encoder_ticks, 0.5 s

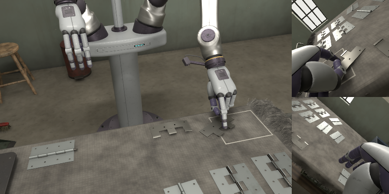R joints -14 27 106 -62 25 56, 597 -172 211, 0 0 -100, 100 7 0, 106, tips 16 -12 136, 28 115 137, 6 116 138, -18 116 134. L joints 7 59 82 -133 13 115, 745 224 5, 14 0 -99, -99 -2 -14, 0, tips 36 -86 104, 29 -123 133, 5 -28 83, -11 -25 77. Camera 1321 -112 533, -80 14 -58, 21 98 -6
1887,2352,3260,1344,2331,2683,106,16,-12,136,28,115,137,6,116,138,-18,116,134,2130,2716,2986,530,2195,3360,0,36,-86,104,29,-123,133,5,-28,83,-11,-25,77

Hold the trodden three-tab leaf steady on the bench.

1887,2352,3259,1344,2331,2683,106,16,-12,136,28,115,137,6,116,138,-18,116,134,2106,2680,3002,658,2196,3247,0,36,-86,104,30,-123,133,5,-28,83,-11,-25,77
